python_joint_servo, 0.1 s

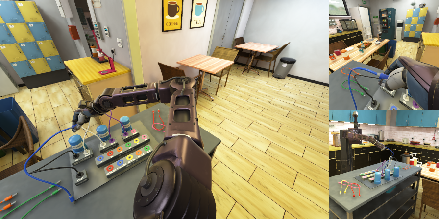R joints 45 94 -53 107 90 -27 57, 489 -374 308, 33 60 -73, 88 -48 0, 0, tips 13 35 104, 14 43 104, 6 38 52, -8 36 47, -18 35 43. Torso joints 808. Base. Head -78 37. Camera 68 -89 683, 16 -78 -60, -98 -20 0
arm.servo_j([0.784, 1.634, -0.922, 1.859, 1.566, -0.479, 1.002])
arm.gripper.move(0.000)
arm.move_thumb(0.013, 0.035, 0.104)
arm.move_index(0.014, 0.043, 0.104)
arm.move_middle(0.006, 0.038, 0.052)
arm.move_ring(-0.008, 0.036, 0.047)
arm.move_little(-0.018, 0.035, 0.043)
torso.move(0.808)
base.move(0.000, 0.000, 0.000)
head.move(-1.365, 0.647)

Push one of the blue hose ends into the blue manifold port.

arm.servo_j([0.732, 1.623, -0.981, 1.839, 1.580, -0.357, 0.969])
arm.move_thumb(0.017, 0.051, 0.097)
arm.move_index(0.017, 0.028, 0.097)
arm.move_ring(-0.009, 0.036, 0.048)
